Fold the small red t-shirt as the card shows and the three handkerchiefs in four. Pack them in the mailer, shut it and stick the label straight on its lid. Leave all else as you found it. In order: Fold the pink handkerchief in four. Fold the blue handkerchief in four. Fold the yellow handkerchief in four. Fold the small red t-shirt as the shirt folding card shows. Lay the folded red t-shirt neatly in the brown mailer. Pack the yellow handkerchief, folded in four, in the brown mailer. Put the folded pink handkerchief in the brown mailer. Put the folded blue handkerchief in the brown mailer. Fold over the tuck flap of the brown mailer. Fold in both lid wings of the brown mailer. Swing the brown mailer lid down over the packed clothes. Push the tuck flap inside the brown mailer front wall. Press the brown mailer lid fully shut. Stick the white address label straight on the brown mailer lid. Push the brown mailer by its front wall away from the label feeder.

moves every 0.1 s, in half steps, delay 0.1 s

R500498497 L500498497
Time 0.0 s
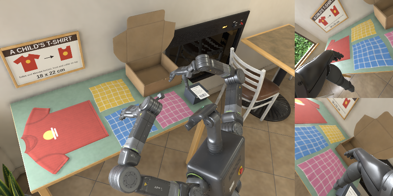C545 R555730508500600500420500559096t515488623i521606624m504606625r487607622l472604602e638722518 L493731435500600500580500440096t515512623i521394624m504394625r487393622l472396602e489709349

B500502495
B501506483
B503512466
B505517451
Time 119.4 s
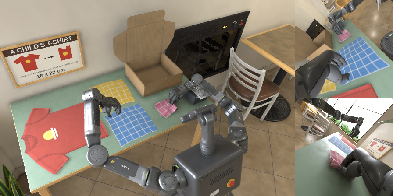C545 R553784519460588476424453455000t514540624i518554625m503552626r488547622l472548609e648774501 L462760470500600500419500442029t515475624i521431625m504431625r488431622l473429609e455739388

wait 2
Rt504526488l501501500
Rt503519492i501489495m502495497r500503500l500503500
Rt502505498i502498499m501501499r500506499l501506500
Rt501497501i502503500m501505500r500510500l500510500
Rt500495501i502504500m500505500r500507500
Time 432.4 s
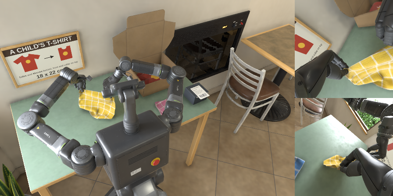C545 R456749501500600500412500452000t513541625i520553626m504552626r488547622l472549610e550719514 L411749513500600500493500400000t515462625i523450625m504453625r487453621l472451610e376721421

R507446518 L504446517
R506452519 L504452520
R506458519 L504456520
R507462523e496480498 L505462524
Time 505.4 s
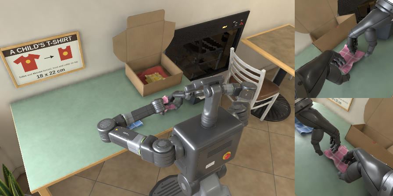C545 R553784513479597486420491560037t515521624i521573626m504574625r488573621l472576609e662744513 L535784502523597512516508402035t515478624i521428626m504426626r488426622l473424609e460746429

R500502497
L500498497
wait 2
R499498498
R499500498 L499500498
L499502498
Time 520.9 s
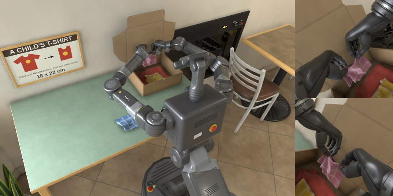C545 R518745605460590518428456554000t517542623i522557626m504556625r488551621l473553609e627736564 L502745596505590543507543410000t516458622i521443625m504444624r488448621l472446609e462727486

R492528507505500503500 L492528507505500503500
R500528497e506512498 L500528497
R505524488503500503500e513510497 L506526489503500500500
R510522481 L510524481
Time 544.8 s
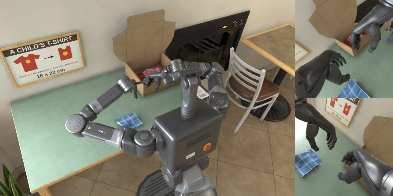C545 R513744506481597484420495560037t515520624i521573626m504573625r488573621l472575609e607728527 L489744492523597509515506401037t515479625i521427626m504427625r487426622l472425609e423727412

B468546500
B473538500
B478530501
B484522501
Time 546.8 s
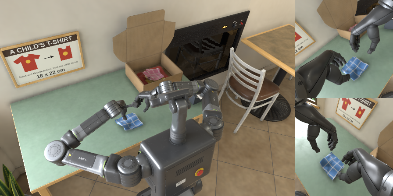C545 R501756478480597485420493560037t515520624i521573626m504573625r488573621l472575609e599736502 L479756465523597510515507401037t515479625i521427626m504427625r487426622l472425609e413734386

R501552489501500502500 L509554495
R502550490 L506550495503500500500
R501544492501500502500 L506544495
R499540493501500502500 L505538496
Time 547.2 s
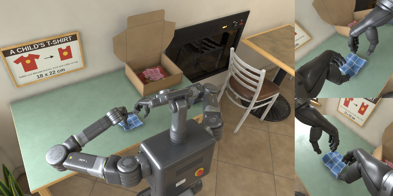C545 R500767476480597485420492560037t515520624i521573626m504573625r488573621l472575609e600743501 L480767464523597511515508402037t515479625i521427626m504427625r487426622l472425609e414741384

R500532494 L506532498e502512496
R502518496 L504518499
L502504499501500502500
hold
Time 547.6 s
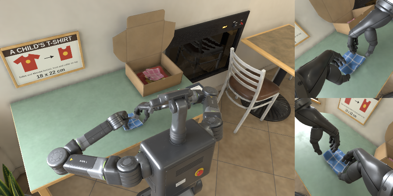C545 R500773475479597486420492560037t515520624i521573626m504573625r488573621l472575609e601746500 L481773464523597512515508402037t515479625i521427626m504427625r487426622l472425609e414743383

hold
R500506497 L502506499
R502516496e506504498 L502516499
R502524496e507508496 L502524499500498500500
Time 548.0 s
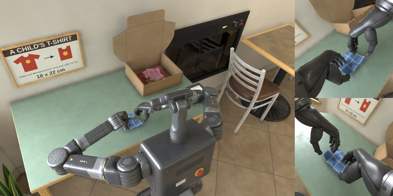C545 R500774475479597486420492560037t515520624i521573626m504573625r488573621l472575609e601746500 L481774464522597512515509402037t515479625i521427626m504427625r487426622l472425609e414744383

R502528496501500502500e506514495 L503528497
R500530494 L504532499
R502530493 L503530500
R500526494 L502526499
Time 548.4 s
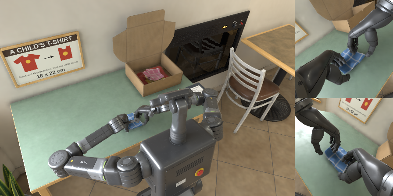C545 R500781474479597486420491560037t515520624i521573626m504573625r488573621l472575609e602750498 L482781464522597512516508402037t515479625i521427626m504427625r487426622l472425609e415748382

R502520496 L503520497
R502510496
L502502499
hold
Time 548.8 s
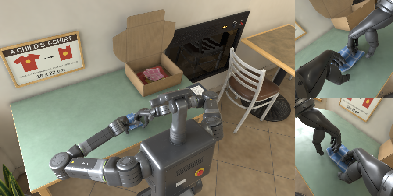C545 R500785474479597486420491560037t515520624i521573626m504573625r488573621l472575609e603752498 L482785464522597512516509402037t515479625i521427626m504427625r487426622l472425609e415749381

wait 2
Lm501499501
hold
R500500500 L502500499
hold
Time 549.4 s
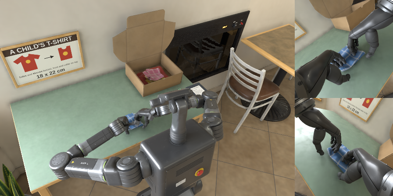C545 R500785474478597486420491560037t515520624i521573626m504573625r488573621l472575609e603752498 L482785464522597512516509402037t515479625i521427626m504426626r487426622l472425609e415749381

R500502497 L502502499
R500502497 L502502499
R500502497 L503502500m500500499
hold
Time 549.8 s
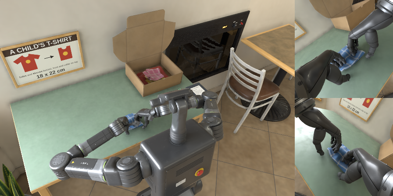C545 R500786474478597486420491560037t515520624i521573626m504573625r488573621l472575609e602752498 L482785464522597512516509402037t515479625i521427626m505427625r487426622l472425609e416750381

L502500499m499500500
hold
Lt500501500
Rm500501500
R500500500t500501500i500499500m500499500r500496500l500496500 Lt500499500i500501500m500501500r500505500l500504500
R498500501t501505500i500497500r500494500l500494500 L500500503t500494499i500504499r500506500l500506500
R496498501t501510499i500494499m500497500 Lt501489498i500506499m500502499
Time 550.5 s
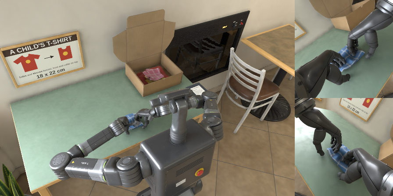C545 R500786474479597486420491560035t515521624i521572626m504572625r488570621l472572609e602752498 L482785464522597512516509402034t515478624i521428625m504428625r487430622l472428609e416750381

R494498502t501516497i500492498m500496499r500497500 L500498506t501484496i500508498m500504499r500503500
R495498504t501512497i500493498m500496499r500497500l501497500 L500498506t501490498r500502500l501502500
R497498503t501511497i500493499m500496499r500496500l501496500 L501496504t499505502i500499501m500500501r500502500l501503500
R497498503t499495502i500500501m500497501r500496500l500495500 L501496504t499505503i500502502m500504501r500505500l500505500
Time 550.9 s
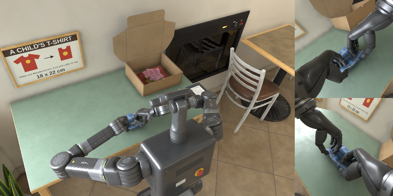C545 R499786475479597486420491560013t516537621i521563624m504567624r488565621l473567609e601752498 L482785465522597512516508402018t516466622i521435624m504431624r488434622l473432609e416750382

R496498501t499494503i500501502m500493501r500495500l500495500 L501498504t499503502i500501501m500509501l500505500
R496500501t499495503i500496501m500490501r500495500l500495500 L501500504t500497500i500505500m500511500r500505500l500505500
R496500501t499501501i500497500m500496500r500495500l500495500 L500500506t500496500i500505500m500505500r500505500l500505500
R497502503t500503500i500495500m500495500r500495500l500494500 L500500506t500496500m500505500r500505500l500505500
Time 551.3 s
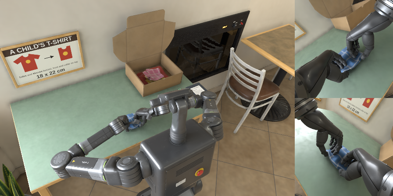C545 R498785475478597486420491560013t515532624i521560625m504559625r488559621l472561609e600752498 L482785467522597512516509402013t515468624i521439625m504441625r488440622l472439609e416750383

R497502503t500505500i500496500m500496500r500495500l500494500 Lt500497500i500505500m500504500r500505500l500505500
Rr500495500l500494500 L500500503t500496500i500505500m500504501r500505500l500505500
Rt500504500i500495500m500496500r500496500l500494500 Lt500496500i500506500m500504500r500505500l500505500
Rt500505500i500496500m500496500r500495500l500494500 Lt500496500i500506500m500504500r500505500l500505500
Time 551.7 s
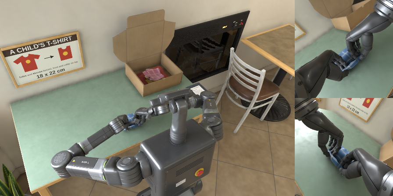C545 R497785476478597486421491560004t516536624i521556625m504555625r488553621l472553610e600752498 L481785468522597512516509402003t516464624i521445626m504446625r487446622l472445609e416750384

R500502497t499505500i500495500m500496500r500495500 L503502497t499495500i500506499m500505500r500505500l500505500
Rt499505500i500494500m500496501r500495500 Lt499494500i500507499r500505500l501504500
Rt499507500i500493499m500496501 Lt499496500m500501500
Rt500506499i500493498m500496500 Lt500489497i499507498m500503499
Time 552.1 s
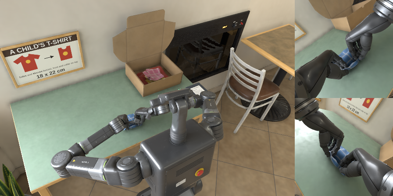C545 R497785476478597487421490560000t515538626i521553626m504551626r488547621l472549610e600752498 L481785468522597513516509402001t516464626i522449626m504447626r487452622l473450609e416750384

Rt500509497i499495498m500499499 Lt501482493i498510496m501506497l500501500
Rt501516494i499491497m500496498 Lt501477491i498512495m501507497
Rt502522492i498488496m500495498
Rt502522492m500494498
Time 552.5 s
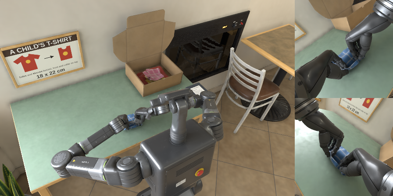C545 R497785476478597486420490560000t515540625i521551626m504550625r488547621l472549610e600752498 L481785468522597513516509402000t516463625i521449626m504447626r487452622l472451609e416750384

hold
hold
Ri500488495
hold
Rm501495497
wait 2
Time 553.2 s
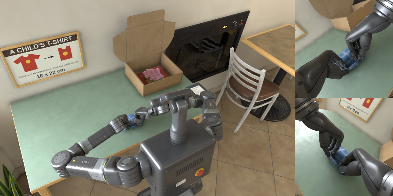C545 R497785476478597486420491560000t517542625i524551626m504549625r488546621l472549610e600752498 L481785468522597513516509402000t516463625i521449626m504447626r487452622l472451609e416750384

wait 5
R502496499 L500496497
R502486499 L500488497
R500478500 L500478500
R500472500 L501472502502500499500
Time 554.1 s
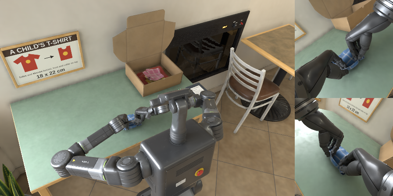C545 R497783476479597486420491560000t517542625i524551626m504549625r488547621l472549610e599751499 L481783468522597512516508402000t515463625i521449626m504448626r487453622l472451609e416749384

R500470503i496488495 L500470503
R498470504 L498470504
R497468508 L495466507
R495466510 L495466510
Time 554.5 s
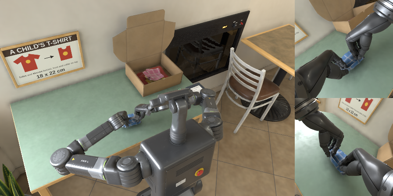C545 R496777477478597486420491560000t515542625i521552626m504549625r488547621l472549610e598748500 L481777469523597513516509402000t515463625i521449626m504449626r487453622l472451609e416746386

R493466514501498502500 L492466512501500502500
R492466518 L490466516501498502500
R491466521501498502500 L490466519501498502500
R489466520503498503500 L490464519504498502500
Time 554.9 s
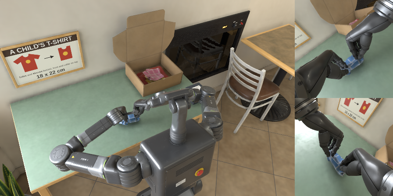C545 R494770481478597487420490559000t515542625i521552626m504549625r488547621l472549610e597744501 L479770473522597513517510402000t515463625i521449626m504449626r487453622l472451609e416743389

R489466520 L490464519
R490464519504500502500e492476507 L490466519503498503500
R493464519 L492466518
R494466518503498500500 L493464517503498500500e501476513
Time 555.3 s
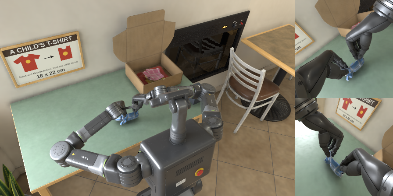C545 R492763486477597489420488558000t515542625i521552626m504549625r488547621l472549610e596739502 L476763477520597516518512402000t515463625i521449626m504449626r487453622l472451609e416739392

R496468517503498500500 L495466515503500500500
R496468517503498503500 L498466515504500502500
R498470515 L499468514
R499470514501500502500 L498472513501498502500
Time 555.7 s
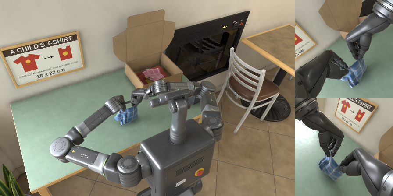C545 R491756490476596490419486557000t515542625i521552626m504549625r488547621l472549610e595736503 L476756481520596518518514403000t515463625i521449626m504449626r487453622l472451609e416735394

R501472513503500500500 L498474513
R499476511 L499476511
R501478510501498502500 L501478510503500500500
R501482507501498502500 L501480507
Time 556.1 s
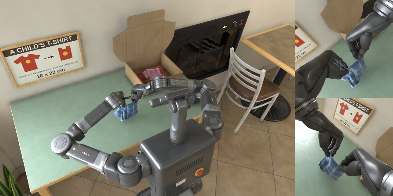C545 R490751492475596490419485556000t515542625i521552626m504549625r488547621l472549610e595734503 L475751484519596518519515403000t515463625i521449626m504449626r487453622l472451609e417733397

R501488504 L500486503
L500494500
hold
hold
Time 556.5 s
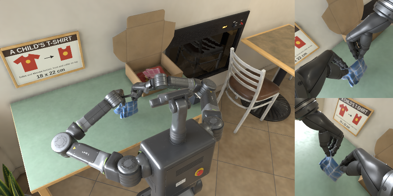C545 R490750493475596491419484556000t515542625i521552626m504549625r488547621l472549610e595733503 L475750484519596519519515403000t515463625i521449626m504449626r487453622l472451609e417732398

hold
hold
hold
L500500497
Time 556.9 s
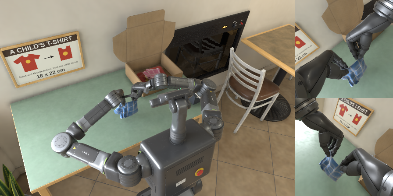C545 R490750493475596491419484556000t515542625i521552626m504549625r488547621l472549610e595733503 L475750484519596519519515403000t515463625i521449626m504449626r487453622l472451609e417732398

hold
L500498497
hold
hold
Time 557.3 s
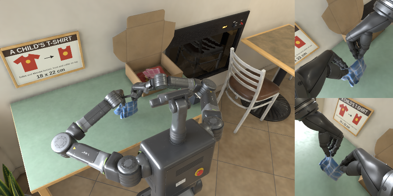C545 R490750493475596491419484556000t515542625i521552626m504549625r488547621l472549610e595733503 L475750484519596519519515403000t515463625i521449626m504449626r487453622l472451609e417732397

hold
hold
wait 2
R502486506 L502486506
R503474513 L503474513
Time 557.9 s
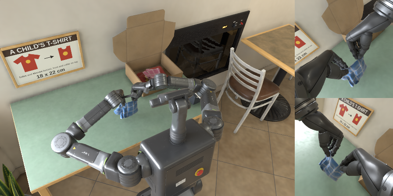C545 R490749494475596491419484556000t515542625i521552626m504549625r488547621l472549610e595733503 L475749485519596519519515403000t515463625i521449626m504449626r487453622l472451609e417732398

R506466519 L506464519501498502500
R507462523 L506460522
R510456526501500502500 L510456526501500502500
R512454529 L512454529
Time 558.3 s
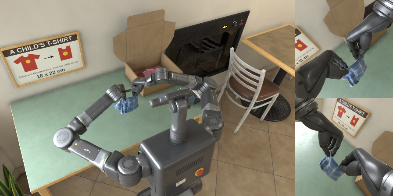C545 R492742499475596491419484556000t515542625i521552626m504549625r488547621l472549610e596729503 L476742490518596520519516403000t515463625i521449626m504449626r487453622l472451609e420728404

R516454534503500500500 L515454532
R517456535e513476499 L515454535503500500500
R517456535 L517456535
R519458537501500502500 L519458537501500502500
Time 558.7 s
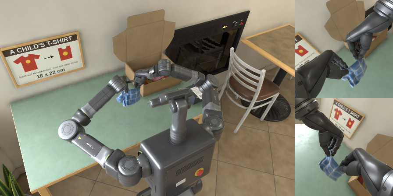C545 R495732507475596492419483556000t515542625i521552626m504549625r488547621l472549610e598725503 L480732498518596520519517403000t515462625i521449626m504449626r487453622l472451609e425722412

R522462537 L522462537501500502500e527470535
R524464537 L523466536
R525470534503500500500 L523470533503500500500
R523472530 L521472530
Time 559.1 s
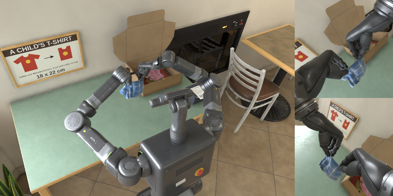C545 R500725515474596493419482555000t515542625i521552626m504549625r488547621l472549610e600722503 L484725506517596521519517403000t515462625i521449626m504449626r487453622l472451609e431716419

R519478525 L519476525
R516482521 L516480521501500502500
R509488511501502502500 L509488511
hold
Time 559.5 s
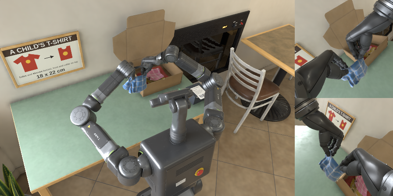C545 R503722520474596494419481556000t515542625i521552626m504549625r488547621l472549610e602721503 L488722511517596521518518403000t515462625i521449626m504449626r487453622l472451609e436713423

hold
hold
hold
hold
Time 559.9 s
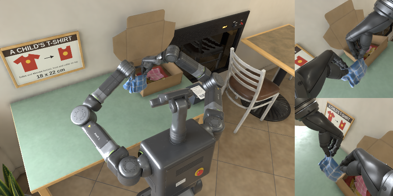C545 R503722520473596494419481556000t515542625i521552626m504549625r488547621l472549610e602721503 L488722511517596521519518403000t515462625i521449626m504449626r487453622l472451609e436713423

L497498497
R499498496
hold
hold
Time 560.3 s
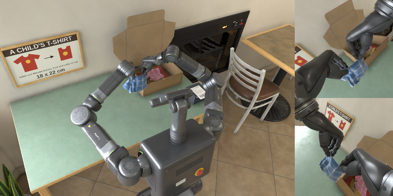C545 R503722520473596494419481556000t515542625i521552626m504549625r488547621l472549610e602721503 L488722511517596521519518403000t515462625i521449626m504449626r487453622l472451609e436714423

hold
hold
B503496500
B508489500
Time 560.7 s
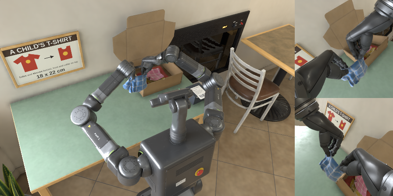C545 R503722520473596494419481556000t515542625i521552626m504549625r488547621l472549610e602722503 L488722511517596522519518403000t515462625i521449626m504449626r487453622l472451609e436714424

R501500502 B515478501
L504500505500500500500 B522468501
B529460500
B533455500
